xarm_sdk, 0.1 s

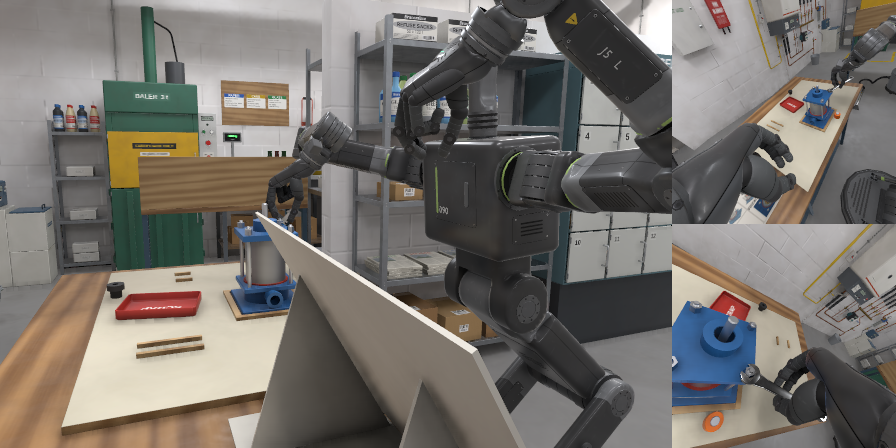R 433 -173 181, -2 -6 -100, 87 -48 2, 10, tips 15 35 124, 24 60 125, 6 61 126, -10 43 55, -22 42 50. L 361 331 343, -22 -31 -93, -82 58 0, 14, tips 15 -32 125, 24 -62 125, 6 -61 125, -10 -40 66, -21 -39 59. Base. Camera 714 894 343, -35 -92 -16, -93 36 1
right.set_servo_cartesian([433.3, -172.7, 181.4, 179.0, 3.7, 60.9])
right.set_gripper_position(88)
right.move_thumb(14.9, 35.3, 123.8)
right.move_index(24.2, 59.5, 125.3)
right.move_middle(5.9, 60.8, 125.5)
right.move_ring(-9.9, 42.9, 55.5)
right.move_little(-21.9, 41.9, 50.4)
left.set_servo_cartesian([360.7, 331.0, 343.2, -180.0, -22.1, -125.1])
left.set_gripper_position(128)
left.move_thumb(14.7, -32.1, 124.5)
left.move_index(23.7, -61.7, 125.3)
left.move_middle(5.8, -61.4, 124.9)
left.move_ring(-9.5, -39.9, 65.5)
left.move_little(-21.5, -38.6, 59.3)
base.move(0.0, 0.0, 0.0)

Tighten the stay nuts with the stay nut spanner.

right.set_servo_cartesian([433.8, -172.5, 180.5, 179.0, 3.8, 63.4])
right.set_gripper_position(0)
right.move_thumb(16.3, 42.0, 121.8)
right.move_index(23.2, 54.3, 123.7)
right.move_middle(5.9, 52.4, 122.6)
right.move_ring(-10.0, 42.7, 55.6)
right.move_little(-21.3, 41.0, 50.9)
left.set_servo_cartesian([360.3, 331.4, 343.1, -180.0, -22.1, -125.2])
left.set_gripper_position(130)
left.move_thumb(14.8, -31.8, 124.6)
left.move_index(23.7, -61.6, 125.3)
left.move_middle(5.8, -61.5, 125.0)
left.move_ring(-9.5, -39.9, 65.6)
left.move_little(-21.3, -38.6, 59.4)
